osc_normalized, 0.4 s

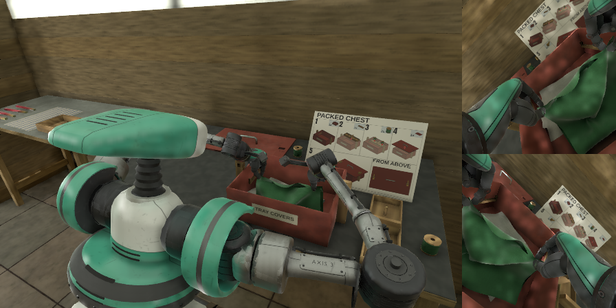R 535 -283 939, 16 3 -99, 97 19 16, 0, tips 16 43 123, 16 59 124, 6 44 65, -10 42 58, -22 41 52. L 534 -84 939, 16 -2 -99, -97 16 -17, 0, tips 15 -39 123, 16 -54 124, 7 -44 66, -10 -42 58, -21 -41 53. Base. Camera -276 -453 1499, 76 46 -47, 49 -87 -6

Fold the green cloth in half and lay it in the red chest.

[0.255, 0.008, -0.249, 0.000, 0.000, 0.000, 1.00, 0.000, 0.000, 0.000, 0.000, 0.000, 0.000, 0.000, 0.000, 0.000, 0.000, 0.000, 0.000, 0.000, 0.000, 0.000, 0.248, 0.004, -0.248, 0.000, 0.000, 0.000, 1.00, 0.000, 0.000, 0.000, 0.000, 0.000, 0.000, 0.000, 0.000, 0.000, 0.000, 0.000, 0.000, 0.000, 0.000, 0.000, 0.000, 0.000, 0.000]
